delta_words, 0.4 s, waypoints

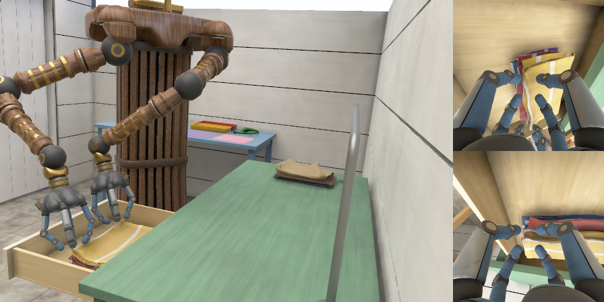R -454 570 1052, 33 90 -29, 89 -19 42, 50, tips 0 -35 179, 35 0 179, 0 35 179, -35 0 179. L -377 570 1264, 33 90 -29, 89 -19 42, 51, tips 0 36 179, 35 0 178, 0 -35 179, -35 0 178. Base. Camera 1343, 2 22 98, 100 -7 0

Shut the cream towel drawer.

R left 24 up 29 away 12 tipaway 4 tipleft 5 open 19t500490500i510500500m500510500r490500500 L left 4 up 31 away 12 tipaway 4 ccw 1 tipleft 4 open 19t500509500i510500500m500490500r490500500 B500500500
